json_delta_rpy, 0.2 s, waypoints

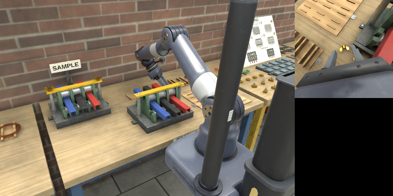R 567 -112 61, -49 -41 -77, -73 68 10, 48. Base. Camera -374 558 633, 75 -44 -50, -50 -86 0

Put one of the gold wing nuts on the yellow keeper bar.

{"arm": {"position": {"x": -1.1, "y": -3.5, "z": -17.6}, "rotation": {"roll": -2.4, "pitch": 0.6, "yaw": -2.2}}, "base": {"forward": 0.1, "left": -0.5, "turn_left": 0.0}}
